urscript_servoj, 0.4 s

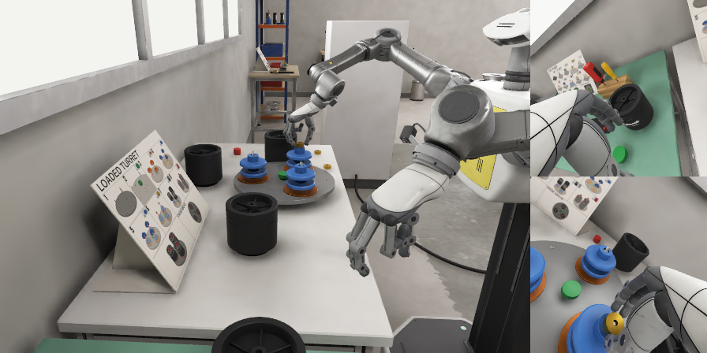R joints 108 82 -112 108 -100 44 -129, 606 -303 154, 0 0 -100, 100 6 0, 33, tips 15 26 134, 25 75 135, 6 75 136, -11 44 71. L joints 43 118 -46 129 73 -60 75, 502 549 235, 0 0 -100, -84 -54 0, 71, tips 12 -8 134, 26 -94 135, 7 -94 136, -11 -44 71. Torso joints 673. Base. Camera 651 1054 568, 6 -92 -38, -100 -6 0
servoj([1.8906, 1.4382, -1.9489, 1.8908, -1.7530, 0.7734, -2.2456]) # right
rq_move(174) # right
set_thumb([0.015, 0.026, 0.134]) # right
set_index([0.025, 0.075, 0.135]) # right
set_middle([0.006, 0.075, 0.136]) # right
set_ring([-0.011, 0.044, 0.071]) # right
servoj([0.7455, 2.0600, -0.7955, 2.2431, 1.2696, -1.0525, 1.3156]) # left
rq_move(81) # left
set_thumb([0.012, -0.008, 0.134]) # left
set_index([0.026, -0.094, 0.135]) # left
set_middle([0.007, -0.094, 0.136]) # left
set_ring([-0.011, -0.044, 0.071]) # left
set_torso([0.673])
set_base([0.000, 0.000, 0.0000])

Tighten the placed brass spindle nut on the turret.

servoj([1.8981, 1.4304, -1.9462, 1.9062, -1.7986, 0.8037, -2.1484]) # right
rq_move(190) # right
set_thumb([0.016, 0.030, 0.134]) # right
set_index([0.025, 0.071, 0.135]) # right
set_middle([0.006, 0.069, 0.135]) # right
set_ring([-0.011, 0.043, 0.070]) # right
set_thumb([0.011, -0.008, 0.134]) # left
set_index([0.026, -0.095, 0.135]) # left
set_middle([0.007, -0.094, 0.135]) # left
set_ring([-0.011, -0.044, 0.070]) # left
set_base([0.000, 0.000, -0.0001])
